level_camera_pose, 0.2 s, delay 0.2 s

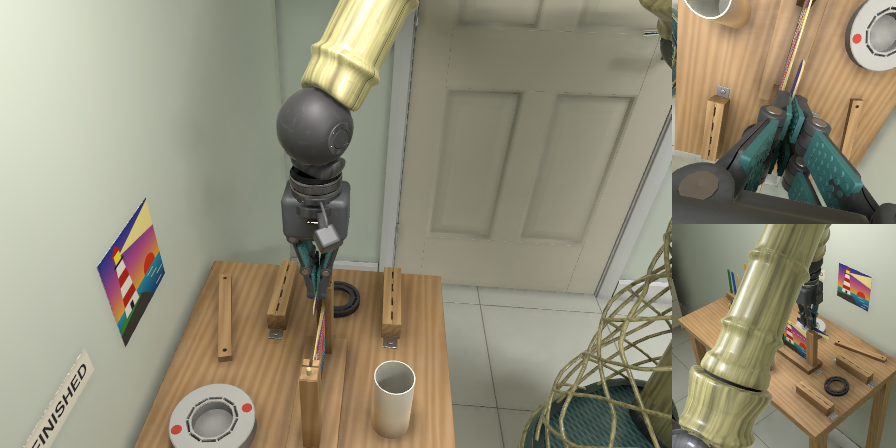R -22 499 541, 0 100 0, -100 0 10, 1. Base. Camera 691, 0 60 80, 100 0 0
R494625385500600500400500510001 B500500500

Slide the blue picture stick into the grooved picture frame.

R494622385500600500400500509000
